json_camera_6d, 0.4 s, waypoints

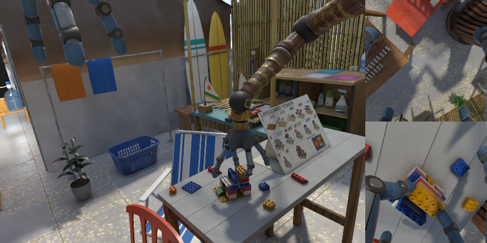R 241 192 1016, 10 94 33, 25 30 -92, 62, tips 0 -40 179, 116 0 177, 1 41 179, -116 0 177. L -199 -105 381, 10 94 33, 77 -28 57, 195, tips 0 110 179, 110 0 179, 0 -110 179, -110 0 179. Base. Camera 642, -10 -94 -33
{"right": {"position": [0.241, 0.192, 1.016], "rotation": [0.964, -0.171, 0.202, 0.246, 0.297, -0.923], "gripper": 0.062, "thumb": [0.000, -0.040, 0.179], "index": [0.116, 0.000, 0.177], "middle": [0.001, 0.041, 0.179], "ring": [-0.116, 0.000, 0.177]}, "left": {"position": [-0.199, -0.105, 0.381], "rotation": [-0.626, -0.203, 0.753, 0.774, -0.281, 0.568], "gripper": 0.195, "thumb": [0.000, 0.110, 0.179], "index": [0.110, 0.000, 0.179], "middle": [0.000, -0.110, 0.179], "ring": [-0.110, 0.000, 0.179]}, "base": [0.000, 0.000, 0.000]}

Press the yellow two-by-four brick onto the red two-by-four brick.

{"right": {"position": [0.234, 0.174, 1.009], "rotation": [0.967, -0.167, 0.191, 0.234, 0.302, -0.924], "gripper": 0.067, "thumb": [0.000, -0.039, 0.178], "index": [0.146, 0.000, 0.157], "middle": [0.000, 0.040, 0.178], "ring": [-0.146, 0.000, 0.157]}, "left": {"position": [-0.199, -0.104, 0.382], "rotation": [-0.627, -0.200, 0.753, 0.773, -0.279, 0.569], "gripper": 0.195, "thumb": [0.000, 0.110, 0.179], "index": [0.110, 0.000, 0.179], "middle": [0.000, -0.110, 0.179], "ring": [-0.110, 0.000, 0.179]}, "base": [0.000, 0.000, 0.000]}
